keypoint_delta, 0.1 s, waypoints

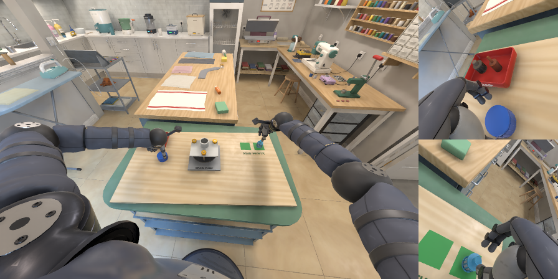R 297 550 557, 0 100 0, 11 0 99, 28, tips 15 26 125, 24 68 125, 6 68 125, -10 40 66, -21 39 59. L -257 578 469, 0 100 0, 66 0 -75, 67, tips 15 -6 125, 24 -87 126, 6 -87 125, -10 -40 66, -21 -39 60. Base. Head 22 46. Camera 643, 0 72 70, 100 0 0

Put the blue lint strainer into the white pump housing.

R503526499500500505499499496t500501499i500500501m500500500r500500500l500500500 L500500500503500496497500503t500500500m500500500r500500499l500500500 B500500499 E502499
